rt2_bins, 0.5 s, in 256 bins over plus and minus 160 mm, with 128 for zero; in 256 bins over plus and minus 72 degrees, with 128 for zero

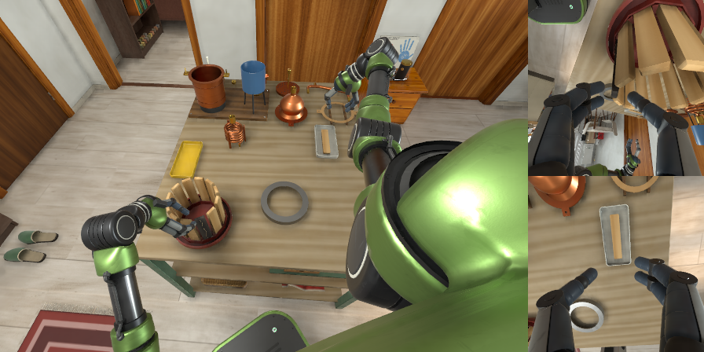R 604 -704 1009, 13 -9 -99, -60 -80 -1, 52, tips 0 -35 146, 12 34 147, -12 34 147. L 491 -19 953, -7 -57 -82, 99 -11 0, 32, tips 0 25 145, 12 -24 147, -12 -24 147. Base. Head -32 53. Camera 97 -42 1593, 51 -32 -80, -53 -85 0

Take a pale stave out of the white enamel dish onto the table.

0 128 128 128 128 128 128 150 128 128 128 128 128 128 128 128 128 126 120 116 128 128 128 190 128 128 128 128 128 128 128 128 128 128 128 128 128 128
